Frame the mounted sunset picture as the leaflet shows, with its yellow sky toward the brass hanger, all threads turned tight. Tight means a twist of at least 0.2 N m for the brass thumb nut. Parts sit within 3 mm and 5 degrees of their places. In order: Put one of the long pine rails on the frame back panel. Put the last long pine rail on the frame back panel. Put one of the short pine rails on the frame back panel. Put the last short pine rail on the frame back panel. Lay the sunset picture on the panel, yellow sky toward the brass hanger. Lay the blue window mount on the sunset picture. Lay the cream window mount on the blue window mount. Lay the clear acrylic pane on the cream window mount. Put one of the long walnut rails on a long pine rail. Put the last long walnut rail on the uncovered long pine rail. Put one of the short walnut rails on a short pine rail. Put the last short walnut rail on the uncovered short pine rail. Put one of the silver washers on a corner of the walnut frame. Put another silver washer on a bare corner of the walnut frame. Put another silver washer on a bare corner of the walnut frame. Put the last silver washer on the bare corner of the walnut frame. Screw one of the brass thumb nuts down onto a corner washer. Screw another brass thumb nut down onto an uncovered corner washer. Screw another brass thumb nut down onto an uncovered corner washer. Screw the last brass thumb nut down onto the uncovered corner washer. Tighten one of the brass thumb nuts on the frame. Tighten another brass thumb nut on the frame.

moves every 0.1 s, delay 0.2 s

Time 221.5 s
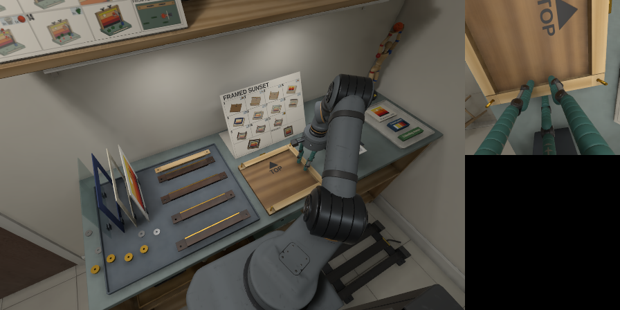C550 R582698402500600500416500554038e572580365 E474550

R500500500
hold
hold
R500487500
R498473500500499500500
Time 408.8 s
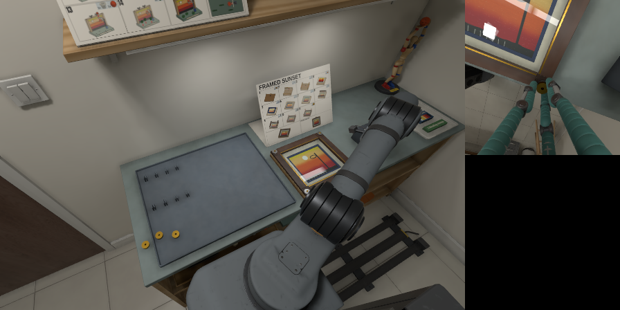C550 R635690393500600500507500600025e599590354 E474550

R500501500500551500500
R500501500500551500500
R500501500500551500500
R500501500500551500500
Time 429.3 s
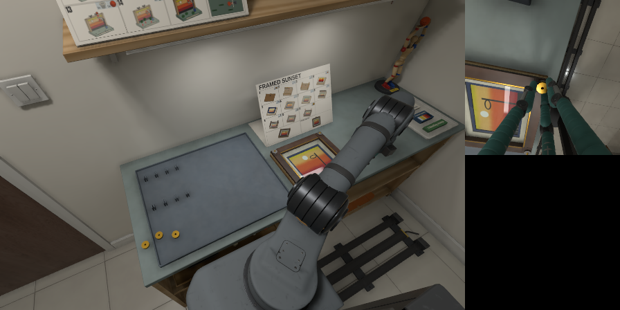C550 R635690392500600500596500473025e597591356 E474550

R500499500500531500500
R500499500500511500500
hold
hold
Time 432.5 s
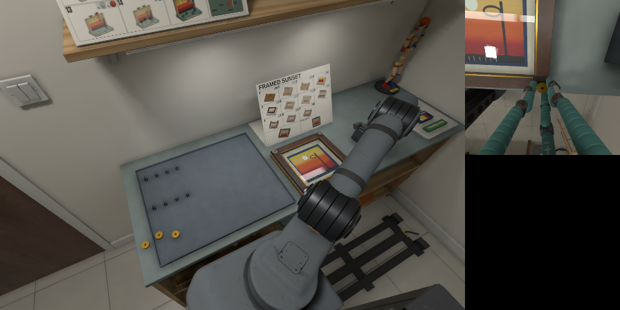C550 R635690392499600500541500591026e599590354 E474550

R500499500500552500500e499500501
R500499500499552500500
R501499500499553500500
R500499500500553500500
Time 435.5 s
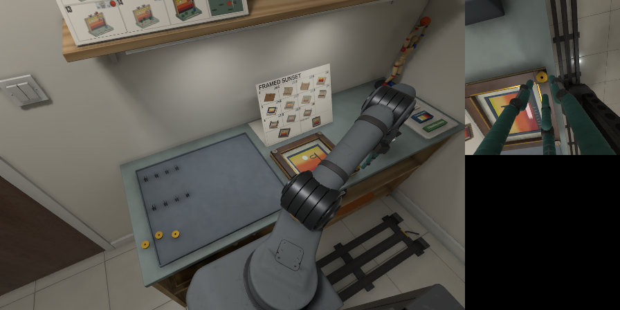C550 R629684390500600501585500447041e591581355 E474550

R448500480499486501500
R449500480499485501500
R450501480499485501500
R449501481499486501500
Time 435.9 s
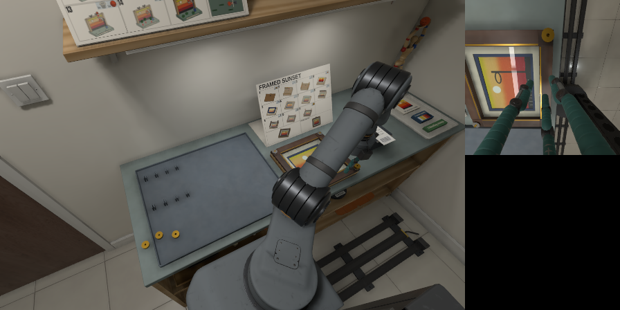C550 R607683382501600501594500466041e578566353 E474550

R449500481499486501500
R449500480499486501500
R450500480499486501500
R450500481499486500500
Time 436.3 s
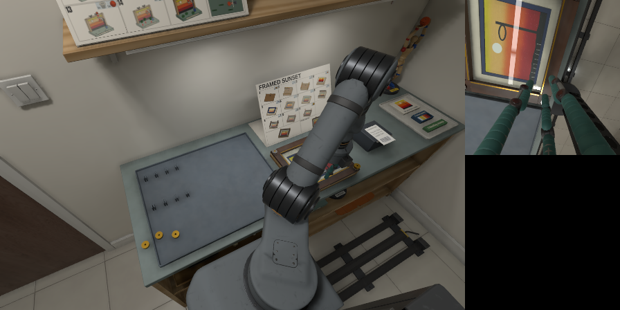C550 R585683374501600501599500488041e565558351 E474550

R449500481499486500500
R450501481499486501500
R453501482499486501500e466497497
R455500483499487501500e459499491
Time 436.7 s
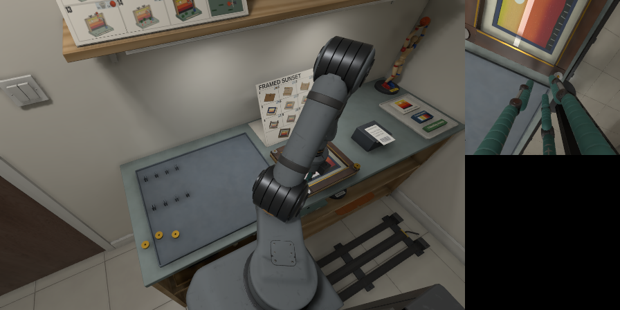C550 R563683366501600501600499509041e551553350 E474550

R453499483499487500500e454499486
R451500481499486500500e453500484
R451500480499486500500e453500482
R450500481499486500500e452499479
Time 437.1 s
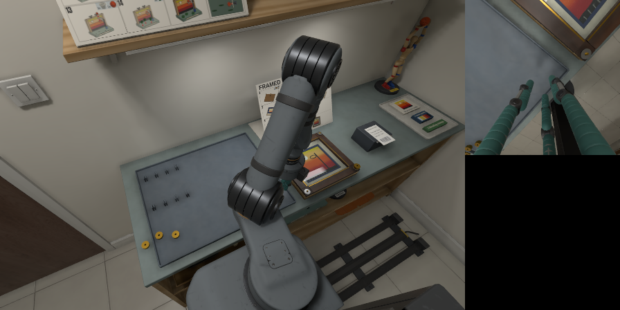C550 R542683359500600501595500530041e534552347 E474550

R449500481499486500500e453501479
R449500480499486500500e455499478
R449500481500485500500e456500476
R449500481500485501500e457502473
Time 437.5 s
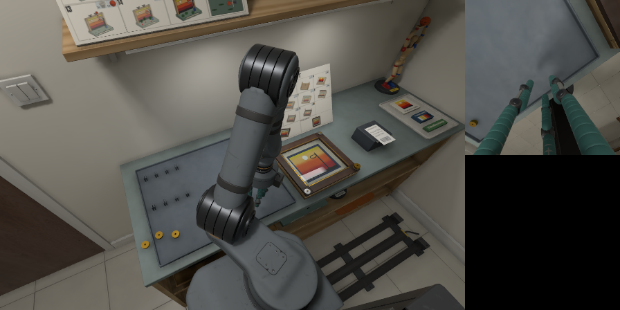C550 R520683350500600500587500549041e513552338 E474550

R449499481499486501500e459501472
R449499481500486500500
R449500481500485500500
R450500481500485501500
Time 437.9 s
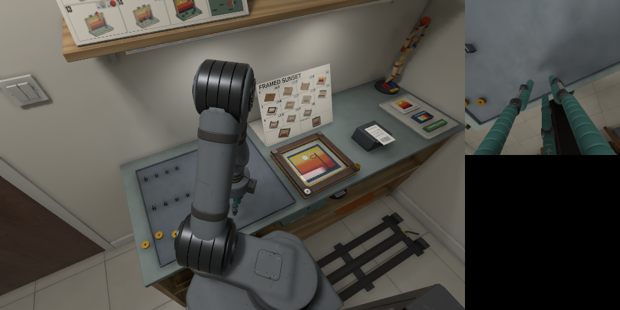C550 R498683342500600500574500567041e495552327 E474550

R449500481500486501500
R449500481500486501500e468508462
R448500481500485501500e471508461
R448499478500485501500e471505471
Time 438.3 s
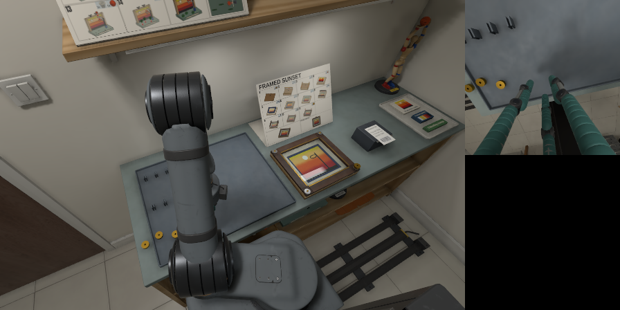C550 R476683334500600500558500582041e478552318 E474550

R448500481500485500500e469505478
R448501483500485500500e470504480
R449500481500485501500e472506482
R449500479500486501500e473507481
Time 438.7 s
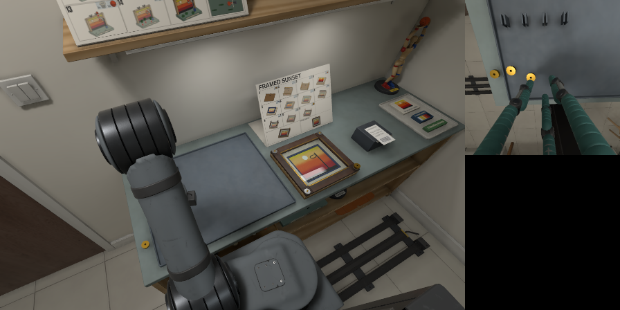C550 R454683326501600500538499592041e465555304 E474550

R452505481499487501500
R456513484499487501500
R469520490500491502500
R485524495500496502500
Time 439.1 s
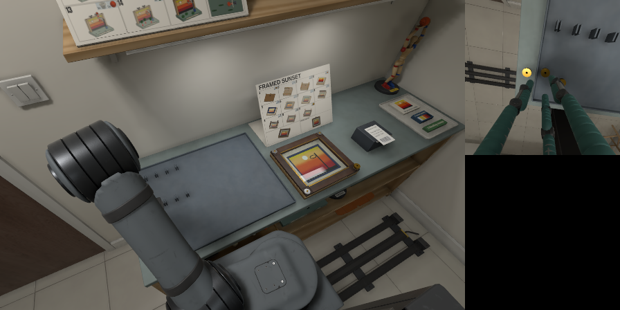C550 R432684318501600500518500598041e452559297 E474550

R496518498
hold
hold
hold
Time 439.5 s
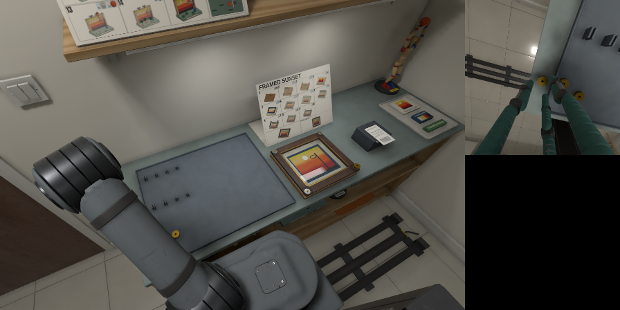C550 R423693315501600500509500600041e444566297 E474550

hold
hold
hold
R499510501
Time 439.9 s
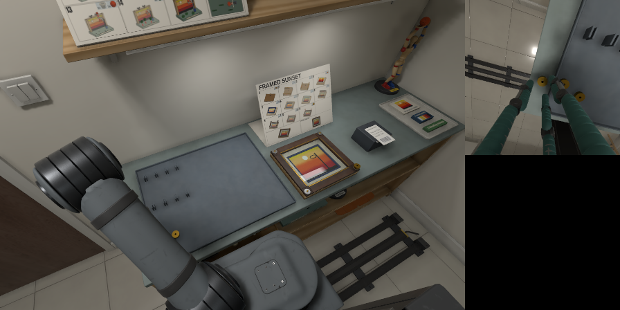C550 R423693315500600500510500600041e444566297 E474550

R498519502
R499520501
R500515500
R500507500
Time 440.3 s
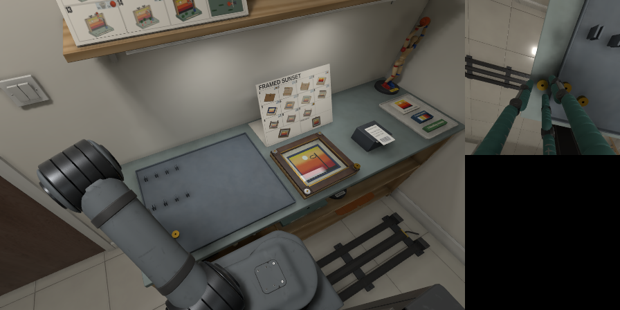C550 R423698315500600500510500600041e442569299 E474550

R500502500
R500501500
hold
hold
R500501500500500500475
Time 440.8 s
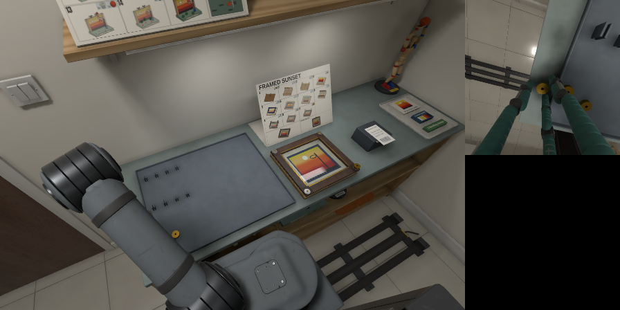C550 R423701315500600500510500600041e441572300 E474550

hold
hold
hold
hold
R500500500
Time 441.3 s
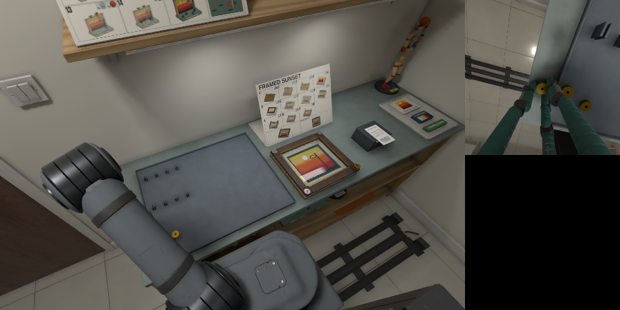C550 R423701315500600500510500600026e441573300 E474550

hold
hold
hold
hold
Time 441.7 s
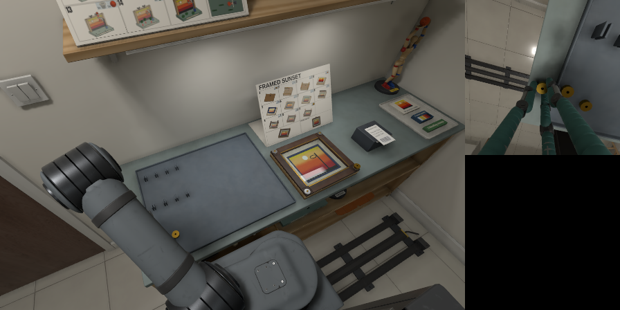C550 R423701315500600500510500600025e441572300 E474550

R500487500
R501472501500499500500
R506461505500495500500
R514460511500489499500
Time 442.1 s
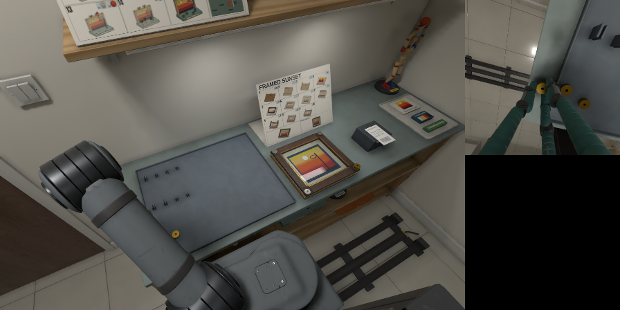C550 R423697315500600500509500600024e442571299 E474550

R526473522500480499500
R536489530499471499500
R540498535499467499500
R541500536500467499500
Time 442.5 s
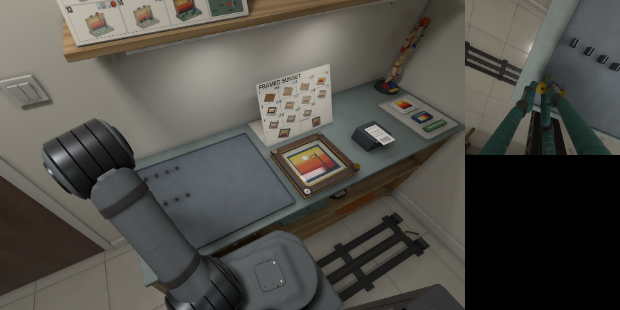C550 R431683322499600501486499599024e451559299 E474550

R541501534500467500500
R541500534500466500500
R541500535500466499500e525498526
R541500535500466499500
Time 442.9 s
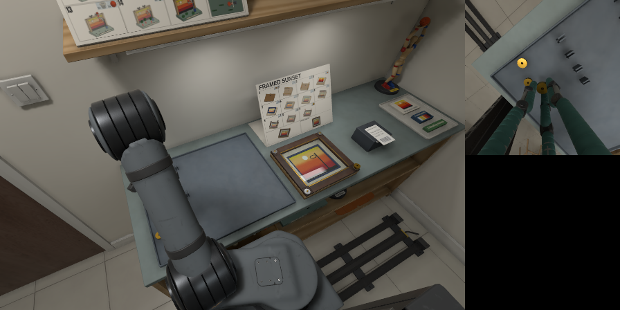C550 R449683337499600500440500580024e461556313 E474550

R541500534501466500500
R541500534501466500500
R541500534500466499500
R541500534500466499500
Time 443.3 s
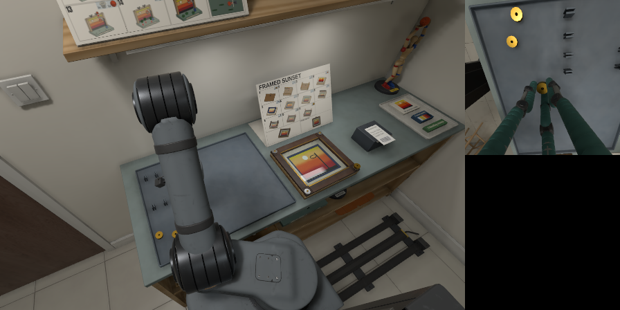C550 R467683352499600500408499540024e472556325 E474550

R540500534501467500500
R540500534500467500500
R541500534500466499500
R541500534501467499500
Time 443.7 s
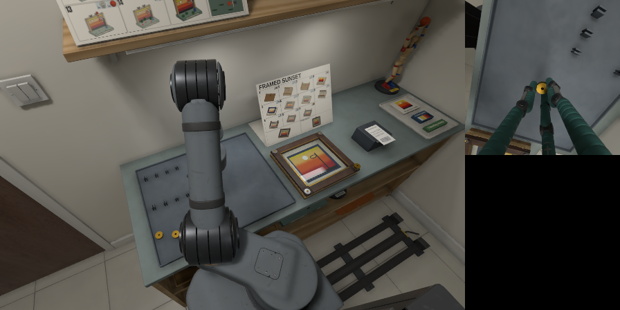C550 R485683366499600500400499490024e485556338 E474550

R541500534501467500500
R540500534500466500500
R540500535501466500500
R540500535501467500500
